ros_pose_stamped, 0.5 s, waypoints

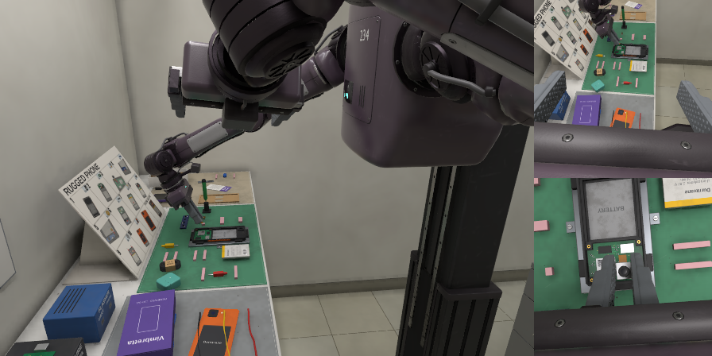R 485 -371 81, -48 -1 -88, -2 100 0, 14. L 352 175 494, 15 -88 -45, -99 -11 -13, 110. Base. Camera 336 613 562, -6 -94 -34, -100 7 0
right_pose: {position: {x: 0.4847, y: -0.3706, z: 0.0815}, orientation: {x: 0.010, y: -0.969, z: 0.003, w: 0.247}}
right_gripper: {position: 0.0143}
left_pose: {position: {x: 0.3519, y: 0.1745, z: 0.4938}, orientation: {x: 0.610, y: -0.593, z: 0.425, w: 0.308}}
left_gripper: {position: 0.1100}
base: {forward: 0.0000, left: 0.0000, turn_left: 0.000}

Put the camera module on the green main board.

right_pose: {position: {x: 0.4794, y: -0.3690, z: 0.0686}, orientation: {x: 0.015, y: -0.976, z: 0.015, w: 0.218}}
right_gripper: {position: 0.0131}
left_pose: {position: {x: 0.3522, y: 0.1739, z: 0.4938}, orientation: {x: 0.611, y: -0.594, z: 0.425, w: 0.307}}
base: {forward: -0.0001, left: 0.0003, turn_left: 0.000}
